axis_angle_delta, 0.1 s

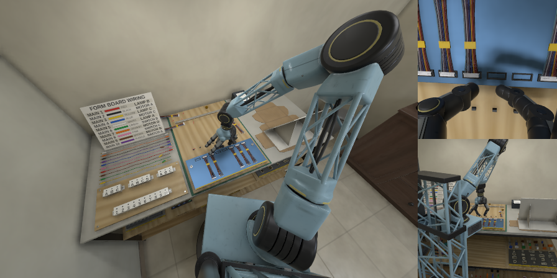R 542 161 62, 1 -7 -100, -46 89 -7, 26, tips 0 -26 176, 30 123 159, 0 24 178, -30 124 157. Base. Head 7 54. Camera 13 212 827, 59 7 -81, 12 -99 0

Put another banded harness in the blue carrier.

position: 3.8 4.8 0.4; rotation: -0.75 -0.24 -0.62 3.2; gripper: 2.6; thumb: 0.0 0.0 0.1; index: 0.0 0.3 -0.2; middle: 0.0 0.0 0.0; ring: 0.0 0.1 0.0
base: 0.0 0.0 0.0
